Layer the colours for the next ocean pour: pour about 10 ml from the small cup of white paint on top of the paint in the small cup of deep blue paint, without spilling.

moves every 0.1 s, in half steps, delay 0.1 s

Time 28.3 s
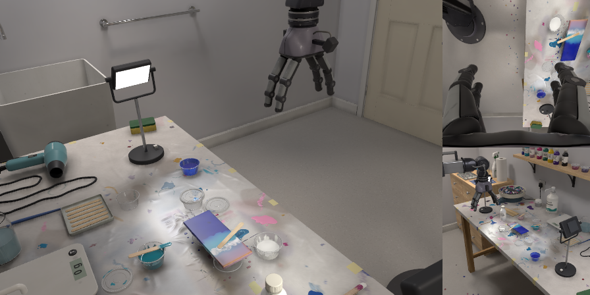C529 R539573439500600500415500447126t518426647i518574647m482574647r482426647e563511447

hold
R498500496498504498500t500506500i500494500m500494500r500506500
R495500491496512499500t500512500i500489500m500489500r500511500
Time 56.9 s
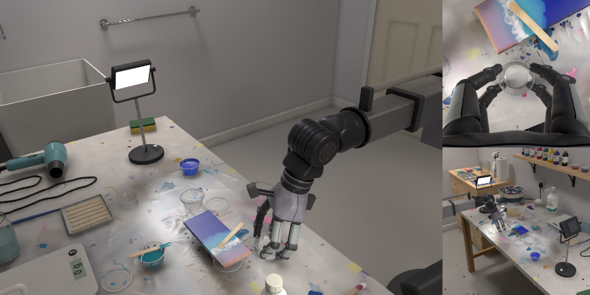C529 R518638394466594495485500599044t519470646i518530647m482527647r482472647e560580410

Rt500491500i500508500m500510500r500490500
Rt500486500i500513500m500516500r500485500
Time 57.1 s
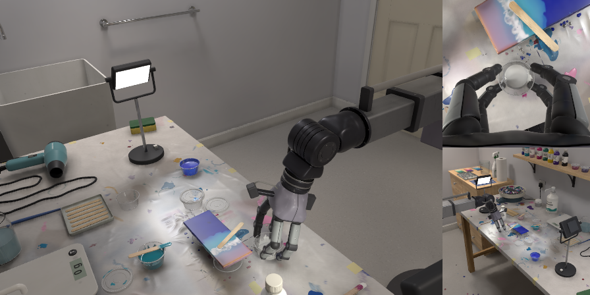C529 R518638394467594495485500599047t518469646i518531647m482529647r482471647e560580410

Rt500485500i500515500m500517500r500483500
hold
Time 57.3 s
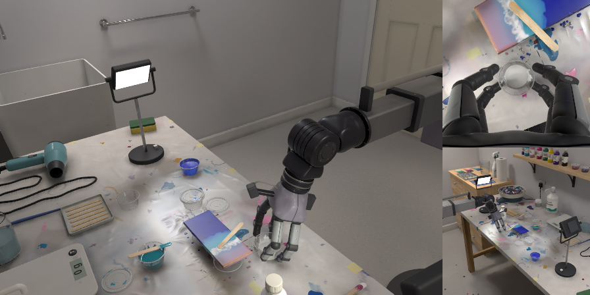C529 R518638394466594495485500599060t518462646i518537647m482536647r482464647e560580410

hold
hold
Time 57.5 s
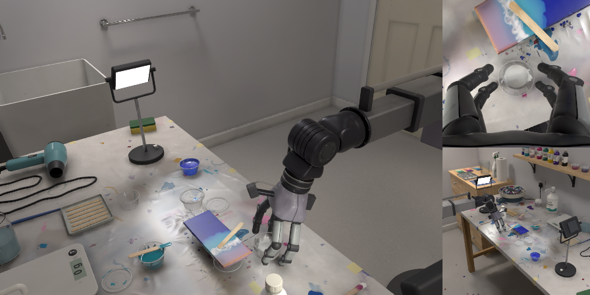C529 R518638394466594495485500599077t519453646i518546647m482545647r482454647e560580410

hold
hold
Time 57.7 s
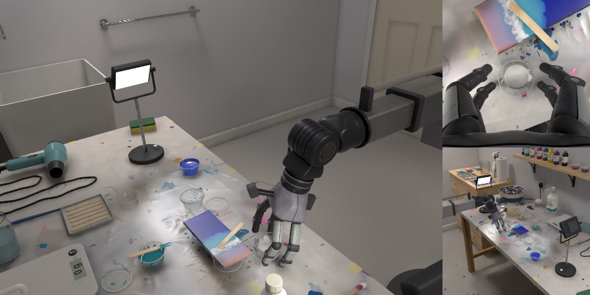C529 R518638394466594495485500599080t519452646i518548647m482547647r482452647e560580410

hold
R500496500
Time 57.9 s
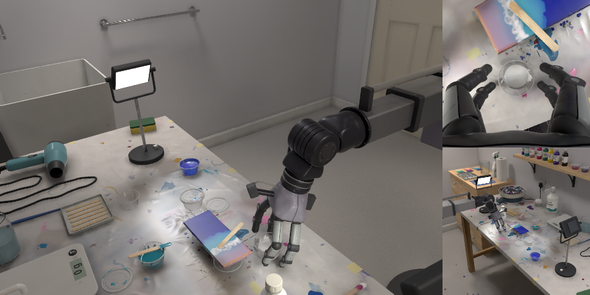C529 R518638394466594495485500599080t519452646i518548647m482547647r482452647e560580410

R500482500e500482498
R500466500e500466498
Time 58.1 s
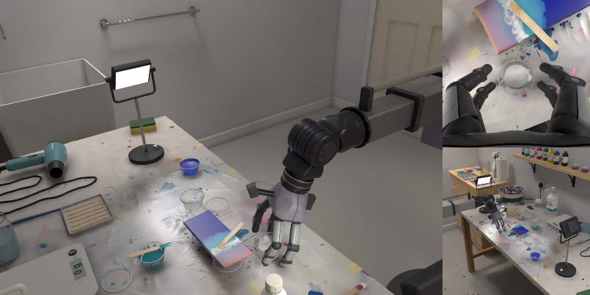C529 R518638394466594495485500599080t519452646i518548647m482547647r482452647e560580410

R500452500e504458499
R500444500e508456501
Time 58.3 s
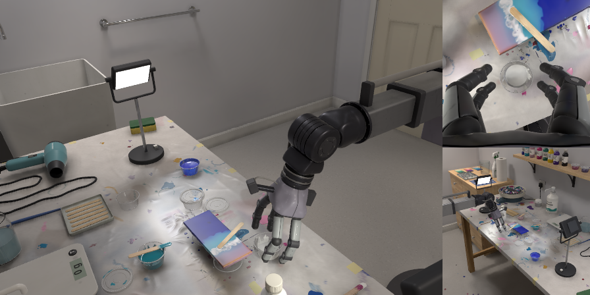C529 R518634394466594495485500599080t519452646i518548647m482547647r482452647e560576410

R500442500e508456501
R500446500e504458499
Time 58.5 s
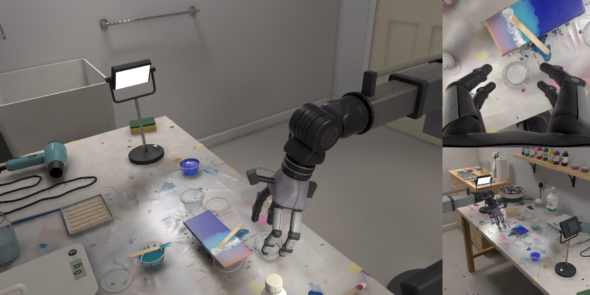C529 R518630394466594495485500599080t519452646i518548647m482547647r482452647e560571411

R500446500e502458500
R500448500e500458500
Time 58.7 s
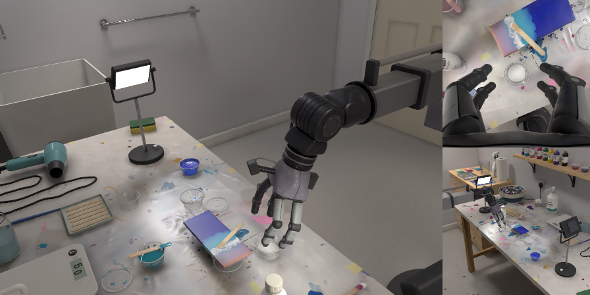C529 R518624394465594495485500599080t519452646i518548647m482547647r482452647e561566411

R500450500e498458498
R498458500e494456499
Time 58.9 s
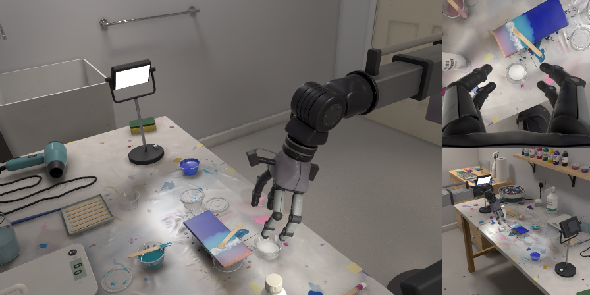C529 R518619394465594495485500599080t519452646i518548647m482547647r482452647e561561411

R500474500e494472499
hold
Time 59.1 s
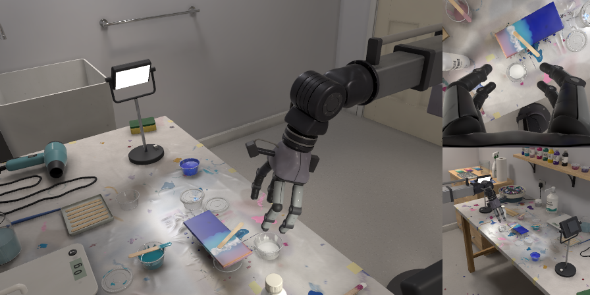C529 R518614394466594495485500599080t519452646i518548647m482547647r482452647e560556410

R500502500
hold
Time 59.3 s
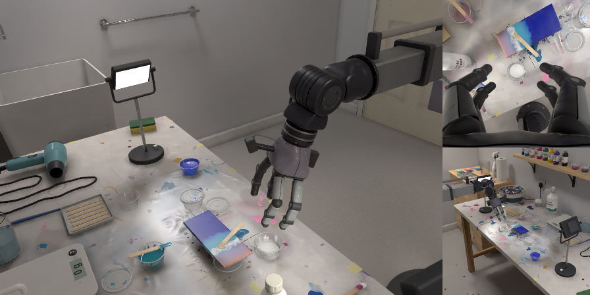C529 R518613394467594495485500599080t519452646i518548647m482547647r482452647e560555410

hold
hold
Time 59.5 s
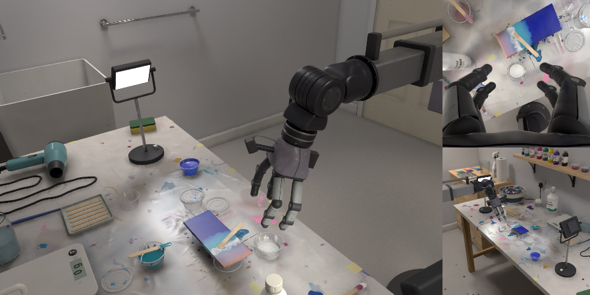C529 R518613394466594495485500599080t519452646i518548647m482547647r482452647e560555410

hold
hold
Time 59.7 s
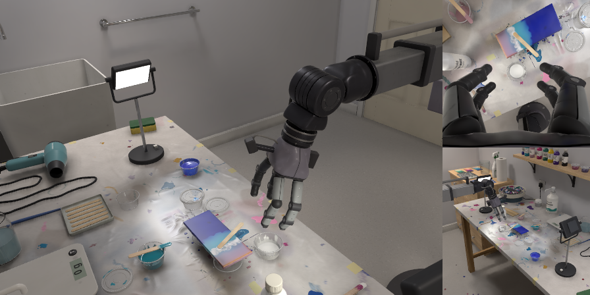C529 R518613394466594495485500599080t519452646i518548647m482547647r482452647e560555410

hold
hold
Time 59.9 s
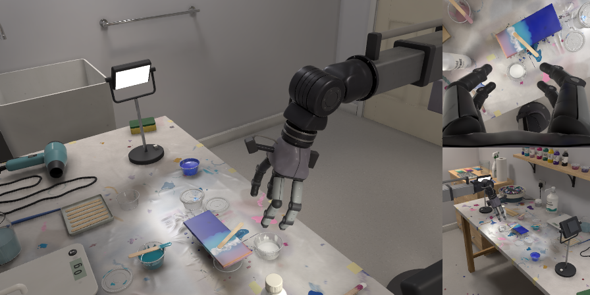C529 R518613394466594495485500599080t519452646i518548647m482547647r482452647e560555410

hold
hold
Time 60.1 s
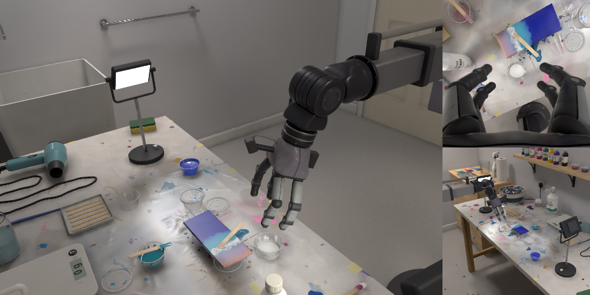C529 R518613394466594495485500599080t519452646i518548647m482547647r482452647e560555410

hold
hold
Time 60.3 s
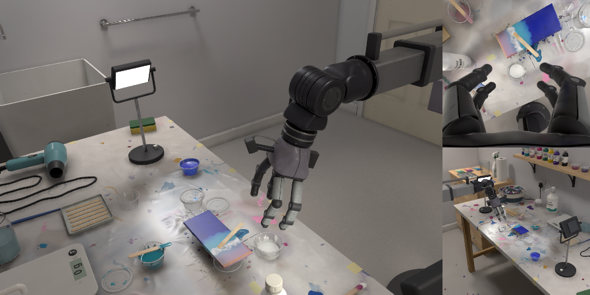C529 R518613394466594495485500599080t519452646i518548647m482547647r482452647e560555410

hold
hold
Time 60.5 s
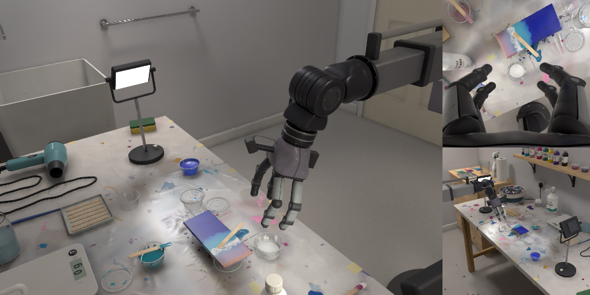C529 R518613394466594495485500599080t519452646i518548647m482547647r482452647e560555410

hold
hold
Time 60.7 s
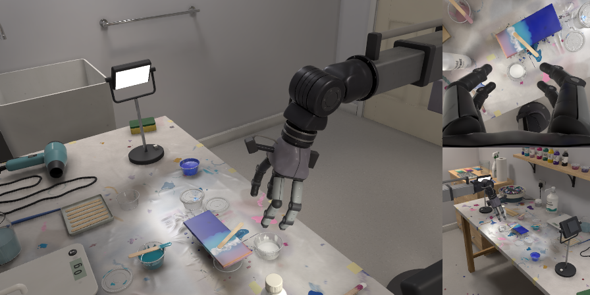C529 R518613394466594495485500599080t519452646i518548647m482547647r482452647e560555410

hold
hold
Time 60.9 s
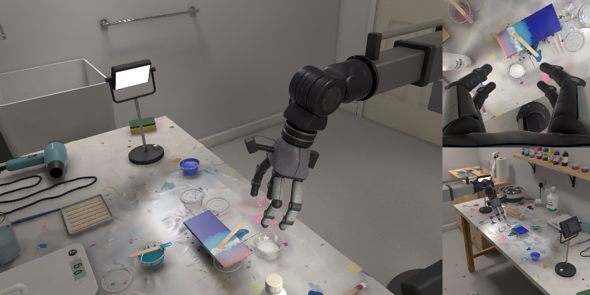C529 R518613394466594495485500599080t519452646i518548647m482547647r482452647e560555410

hold
hold
